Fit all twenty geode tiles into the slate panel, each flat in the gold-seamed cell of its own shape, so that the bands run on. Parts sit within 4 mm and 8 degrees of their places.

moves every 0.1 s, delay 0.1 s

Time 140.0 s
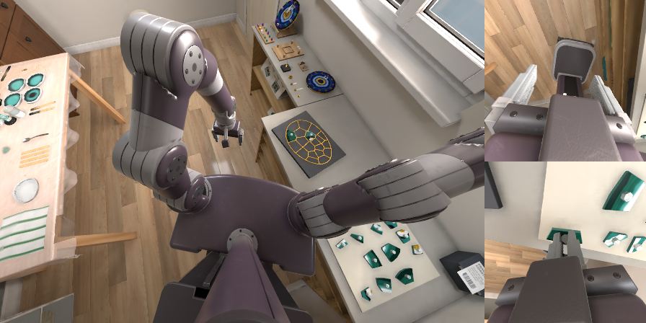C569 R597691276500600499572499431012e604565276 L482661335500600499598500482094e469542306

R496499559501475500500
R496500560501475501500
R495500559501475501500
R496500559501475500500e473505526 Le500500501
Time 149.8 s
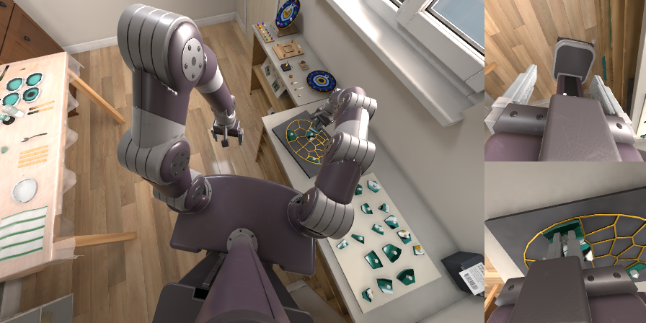C569 R603698378500600500551500414012e580600327 L482660335500600499598500482094e470540306

hold
hold
hold
R499500499500500500510
R499500499500500500509
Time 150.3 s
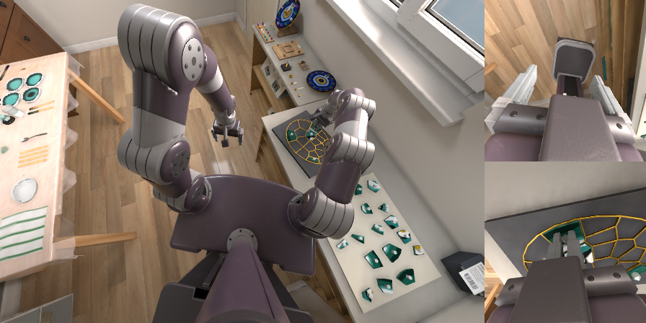C569 R604699378500600500551500414012e581601327 L482660335500600499598500482094e470540306

hold
hold
R499492499
R499482499
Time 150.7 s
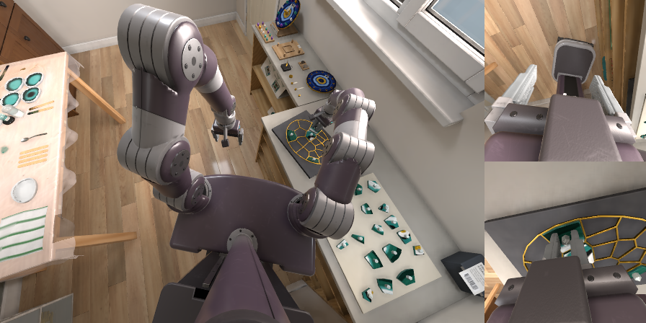C569 R603700378500600500551500414021e580601327 L482660335500600499598500482094e470540306

R501477496
R504480489
R510486478500502500500
R516490464500503500500
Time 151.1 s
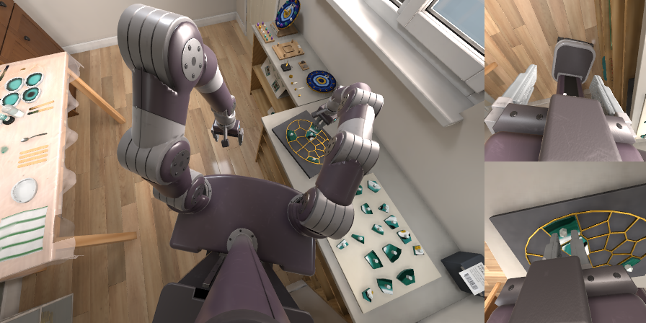C569 R604692376500600500551500414021e581593325 L482660335500600499598500482094e470540306

R522494451499504500500
R525496444499504500500
R526498441499505500500
R526499441500505500500
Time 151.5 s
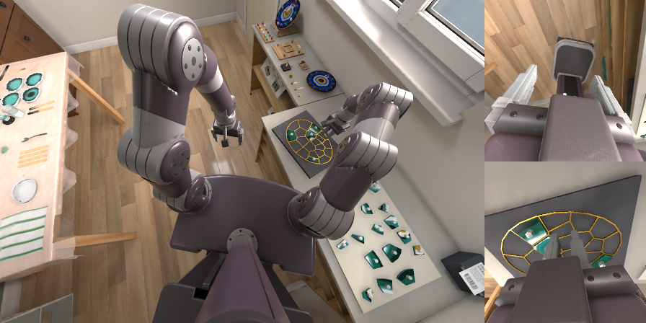C569 R611690361500600500547500412021e587582317 L482660335500600499598500482094e470540306

R526499441500505500500
R527499441499504500500
R527499440499504500500
R527499440499505500500
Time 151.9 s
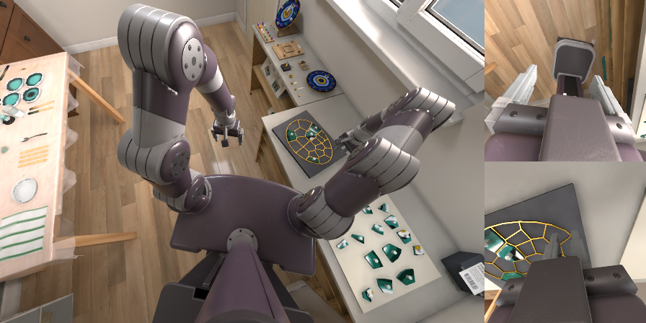C569 R624690334500600501540501408021e596576305 L482660335500600499598500482094e470540306

R526499441499505500500
R527499441499505500500
R526501443499504499500
R524505446499504499500
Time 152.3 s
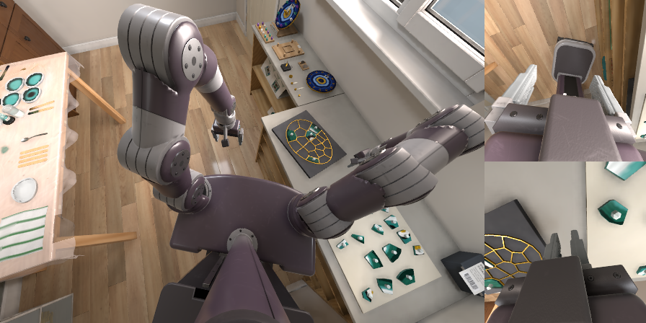C569 R635690309499600501534501406021e605573290 L482660335500600499598500482094e470540306

R519509457499503499500
R513513470500502500500
R507512483
R503506493499501499500
